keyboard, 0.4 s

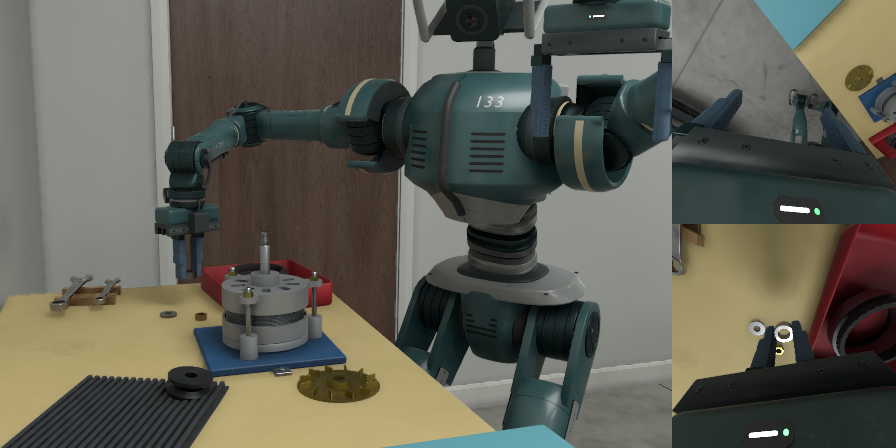R -270 311 1316, -1 100 -1, 68 1 73, 23. L 266 25 749, 0 100 0, -78 0 62, 110. Base. Camera 381, 0 17 99, 100 -1 0

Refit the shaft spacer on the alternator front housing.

R> d46 r55 s63 q12 x3
